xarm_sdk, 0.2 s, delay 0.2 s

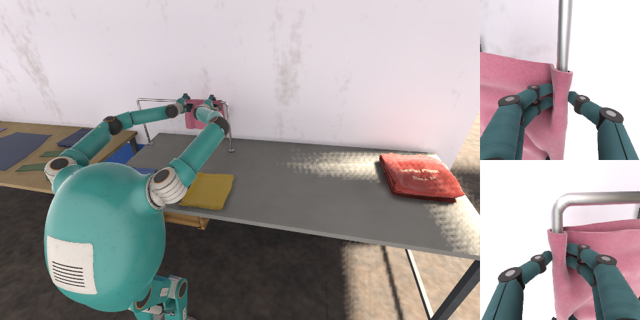R 834 -148 1139, 99 0 -14, -14 0 -99, 18, tips 0 -19 146, 12 16 148, -12 16 148. L 837 21 1140, 99 2 -14, 14 -1 99, 19, tips 0 18 145, 12 -18 146, -12 -18 146. Base. Camera -531 -678 1683, 80 23 -55, 24 -97 -6
right.set_servo_cartesian([833.8, -147.7, 1139.4, -97.8, -0.3, -90.0])
right.set_gripper_position(123)
right.move_thumb(0.0, -19.1, 146.2)
right.move_index(11.5, 16.5, 148.4)
right.move_middle(-11.5, 16.1, 148.3)
left.set_servo_cartesian([836.6, 20.8, 1140.0, 98.1, -0.4, 91.0])
left.set_gripper_position(130)
left.move_thumb(0.0, 18.5, 144.7)
left.move_index(11.5, -18.3, 145.9)
left.move_middle(-11.5, -17.5, 146.1)
base.move(0.0, 0.0, 0.0)

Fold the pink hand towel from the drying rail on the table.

right.set_servo_cartesian([832.3, -147.8, 1139.1, -97.8, -0.3, -90.0])
right.set_gripper_position(22)
right.move_thumb(0.0, -4.1, 140.0)
right.move_index(11.5, 0.2, 142.3)
right.move_middle(-11.5, -0.2, 142.3)
left.set_servo_cartesian([835.7, 20.8, 1140.1, 98.1, -0.5, 91.0])
left.set_gripper_position(25)
left.move_thumb(0.0, 7.3, 140.7)
left.move_index(11.5, -9.3, 142.9)
left.move_middle(-11.5, -8.5, 143.1)
